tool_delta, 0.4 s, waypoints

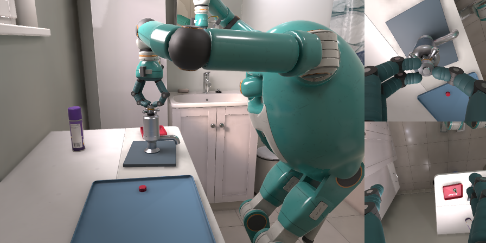R 82 45 1287, 0 100 0, 9 0 -100, 126, tips 0 -75 146, 12 74 147, -12 74 147. L -103 209 902, 0 100 0, 89 0 -45, 13, tips 0 18 129, 12 -13 131, -12 -11 131. Base. Camera 374, 0 28 96, 100 0 0

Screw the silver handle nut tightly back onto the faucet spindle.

R500500500 L500500500500500560506t500503500i500497500m500497500 B500500500
